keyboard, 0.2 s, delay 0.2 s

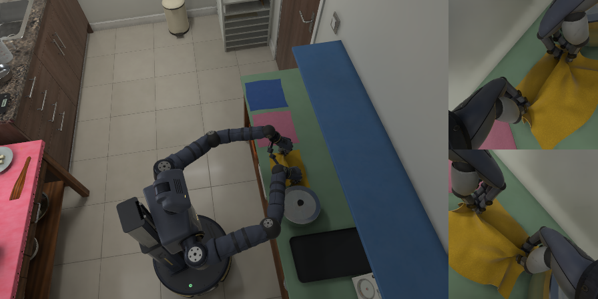R 283 1561 718, 1 100 0, 92 -1 39, 0, tips 18 40 123, 19 55 126, 8 50 126, -12 47 122, -28 49 109. L 260 1562 870, 1 100 0, -99 1 16, 0, tips 15 -45 121, 22 -49 125, 3 -43 124, -13 -47 122, -28 -49 109. Base. Camera 2378, -5 86 50, 100 6 0

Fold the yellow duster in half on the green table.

R> a1 r5 s1 L> a1 r6 s1
